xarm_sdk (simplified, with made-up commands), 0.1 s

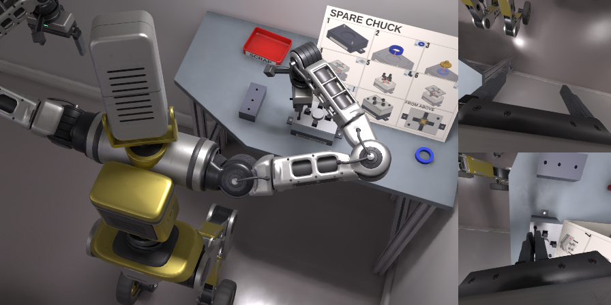R 341 -295 140, 0 -1 -100, 95 30 0, 4. L 278 352 234, 0 0 -100, 0 100 0, 110. Base. Camera -487 -399 1408, 44 17 -88, 31 -95 -2
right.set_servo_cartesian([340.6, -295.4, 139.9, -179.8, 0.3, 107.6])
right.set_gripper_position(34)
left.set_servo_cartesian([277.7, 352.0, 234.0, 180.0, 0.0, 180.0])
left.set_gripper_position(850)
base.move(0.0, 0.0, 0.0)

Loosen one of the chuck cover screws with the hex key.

right.set_servo_cartesian([344.0, -294.7, 140.1, -180.0, 0.1, 78.7])
right.set_gripper_position(1)
left.set_servo_cartesian([278.0, 352.2, 233.7, 180.0, 0.0, 180.0])
base.move(-0.1, 0.0, 0.0)
